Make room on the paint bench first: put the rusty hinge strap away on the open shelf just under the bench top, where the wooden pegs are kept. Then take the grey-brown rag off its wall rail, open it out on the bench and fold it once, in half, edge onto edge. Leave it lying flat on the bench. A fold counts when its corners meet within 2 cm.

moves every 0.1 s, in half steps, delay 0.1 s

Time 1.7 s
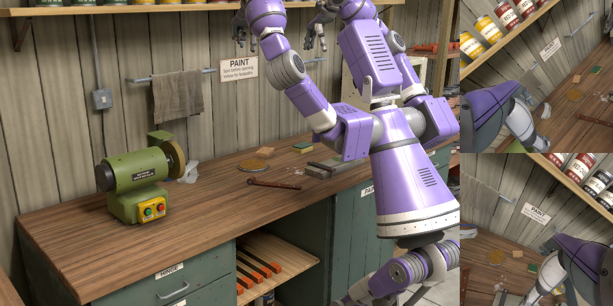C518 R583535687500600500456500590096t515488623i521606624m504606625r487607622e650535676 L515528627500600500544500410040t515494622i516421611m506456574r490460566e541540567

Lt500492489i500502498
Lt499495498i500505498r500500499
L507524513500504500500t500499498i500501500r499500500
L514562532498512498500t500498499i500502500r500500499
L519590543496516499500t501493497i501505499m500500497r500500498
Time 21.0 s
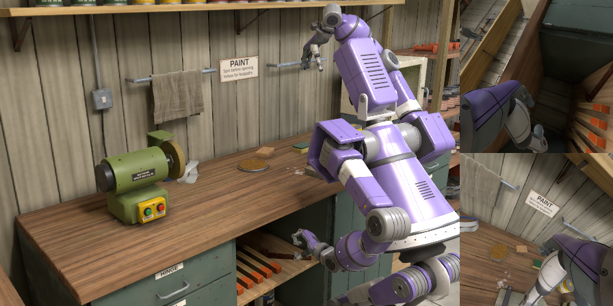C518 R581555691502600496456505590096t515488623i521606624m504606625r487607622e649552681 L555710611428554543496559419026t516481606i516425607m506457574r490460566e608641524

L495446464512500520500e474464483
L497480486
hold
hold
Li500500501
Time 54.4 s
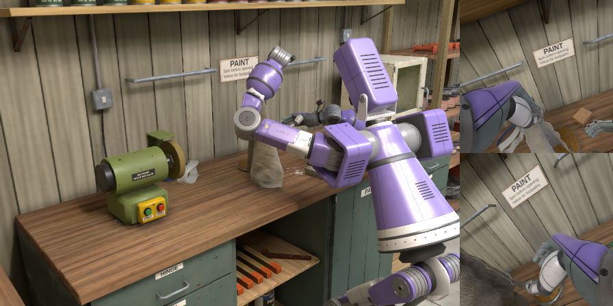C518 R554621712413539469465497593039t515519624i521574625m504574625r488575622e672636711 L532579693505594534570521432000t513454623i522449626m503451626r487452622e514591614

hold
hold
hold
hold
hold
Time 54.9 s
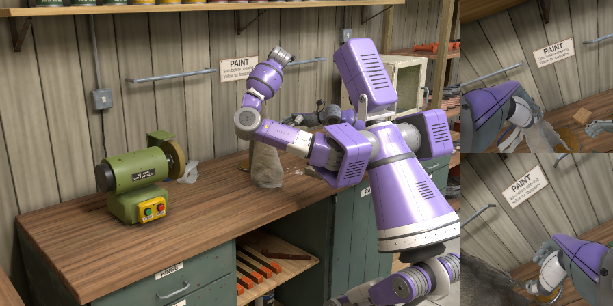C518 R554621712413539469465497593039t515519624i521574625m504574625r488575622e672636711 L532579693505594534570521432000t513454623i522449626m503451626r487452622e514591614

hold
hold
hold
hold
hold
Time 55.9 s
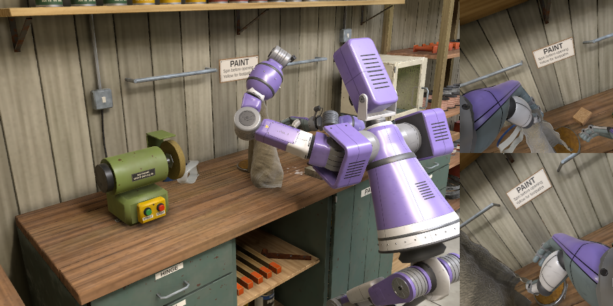C518 R549625708411539476469487594038t515520624i521573625m504573625r488573622e668641709 L532579693505594534570521432000t513454623i522449626m503451626r487452622e514591614

R448522486511506504500t500504500i500496500m500496500r500495500e450520483
R456514493t500504500i500496500m500496500r500495500
R467510496m500496500r500495500
R477508496t500503500i500496500m500496500r500495500
R489506498t500504500i500496500m500496500r500495500
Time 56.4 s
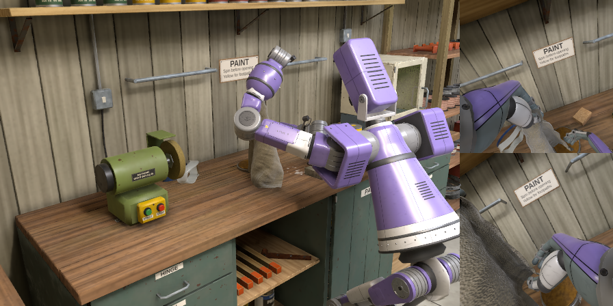C518 R537629705409538482472479594025t515527624i521567625m504567625r488565622e656647705 L532579693505594534570521432000t513454623i522449626m503451626r487452622e514591614

Rm500496500r500495500
R500500500t499504500i500496500m500496500r500495500
Rt499504500i500496500m500496500r500495500
Rt500504500m500496500r500494500
Rt500504500i500496500m500496500r500494500
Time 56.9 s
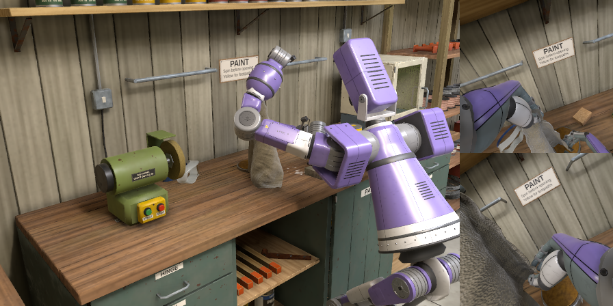C518 R536630705409538482472479594014t515532624i521561625m504561625r488558622e654647704 L532579693505594534570521432000t513454623i522449626m503451626r487452622e514591614

Rt500504500i500496500m500496500r500494500
Rt500504500i500496500m500496500
Rt500504500i500496500m500495500
Rt500504500i500496500m500495500r500496500
Rt500504500i500496500m500495500r500496500
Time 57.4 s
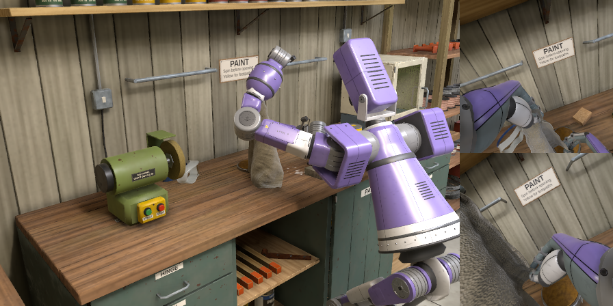C518 R536630704409538482472479594002t515538624i521556625m504554625r488551622e654647704 L532579693505594534570521432000t513454623i522449626m503451626r487452622e514591614

Rt500504500i500495500m500495500
Rt500505500i500495500m500495500
Rt500506499i500494499
Rt500507499i500494498m500496499
Rt502520493i499488496m501493497
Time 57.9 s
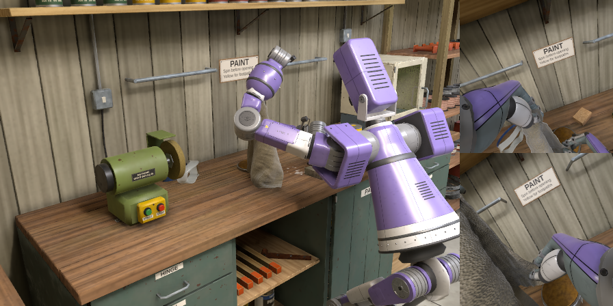C518 R536630704409538482472479594000t515538626i521552626m504550627r488547622e654647704 L532579693505594534570521432000t513454623i522449626m503451626r487452622e514591614

Rt504534484i498481491m501489494
Rt506543475i497475487m501486491
hold
Ri498474487
hold
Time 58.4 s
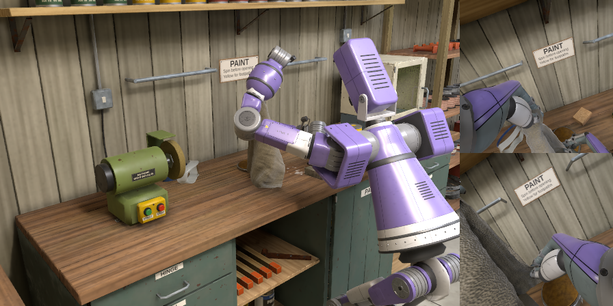C518 R536630704409538482472479594000t515542625i521552626m505549626r488547622e654647704 L532579693505594534570521432000t513454623i522449626m503451626r487452622e514591614

hold
Rm500486492
hold
hold
hold
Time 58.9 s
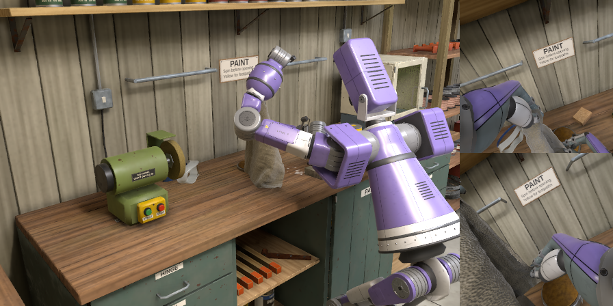C518 R536630704409538482472480594000t515543624i521552626m504549626r488547622e654647704 L532579693505594534570521432000t513454623i522449626m503451626r487452622e514591614

hold
hold
hold
hold
hold
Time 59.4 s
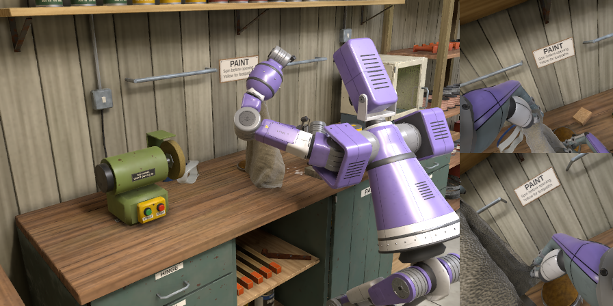C518 R536630704409538482472480594000t515543624i521552626m504549626r488547622e654647704 L532579693505594534570521432000t513454623i522449626m503451626r487452622e514591614

hold
hold
hold
hold
hold
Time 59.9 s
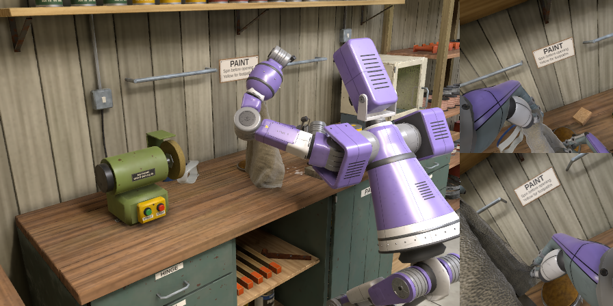C518 R536630704409538482472480594000t515543624i521552626m504549626r488547622e654647704 L532579693505594534570521432000t513454623i522449626m503451626r487452622e514591614

hold
hold
hold
R482470500507494496500 L468492484500500498500
R461440500515490495500 L438486467501500494500
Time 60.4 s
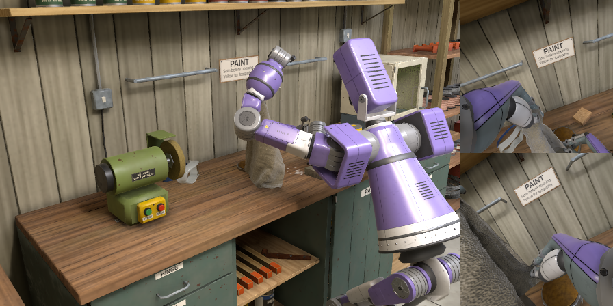C518 R536630704410538482472479594000t515543624i521552626m504549626r488547622e654647704 L532579693505594534570521432000t513454623i522449626m503451626r487452622e514591614

R450422496519488494500e454422515 L418484457502498491500
R452428495519490494500e457422511 L420488459504498491500
R455426499520490496500e458424506 L423488460505500493500
R455430497520490496500e459430500 L423490460503500493500
R454434495520490496500e460434496 L423492460503498493500
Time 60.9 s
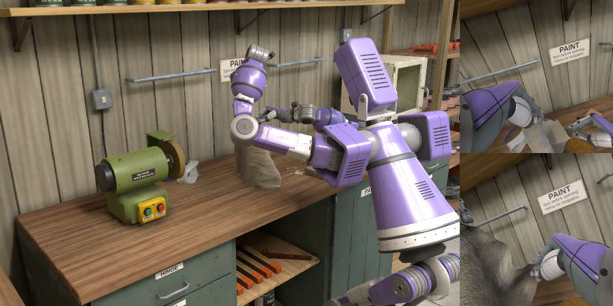C518 R524611704414546480462465586000t515543624i521553626m504549626r488547622e644629707 L512576682512592537572518432000t513454623i522449626m502451626r487452622e511594603

R455434497518492496500e464434491 L423492460502498491500
R455434499518492498500 L422496458502498491500
R453434497520490500500 L420496459505498493500
R454442495518492500500e463432479 L423500460505498493500
R454442495518492500500e469418476 L423500460503498493500
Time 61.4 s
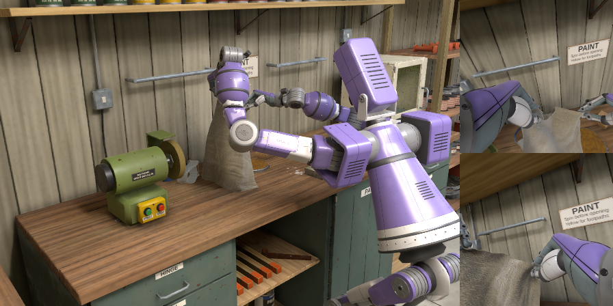C518 R512594703416551481454452575000t515543624i521552626m504549626r488547622e633612704 L491574672518590540574514434000t513454623i522449626m502451626r487452622e510596596

R456444496518492500500e474416471 L427502462503498493500e499498494
R459450498516494501500e475422464 L432502465503498493500e502494489
R465458499515496501500e472432463 L441506469503498493500
R471466498513496502500e475446464 L447504472503498495500
R475472499510496500500e479460465 L457504478502498498500
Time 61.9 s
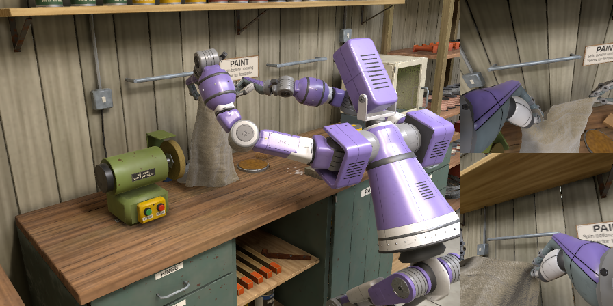C518 R501582702417554484450442564000t515544624i521552626m504549626r488547622e626592696 L474575662524588542575511435000t513453623i522449626m502451626r487452622e510595593

R480476500508496500500e478474470 L464504483502498498500
R482480500507498503500e481486475 L471504485
R486484501507498503500 L475502487502498498500
R493490504t506538477
L495502497
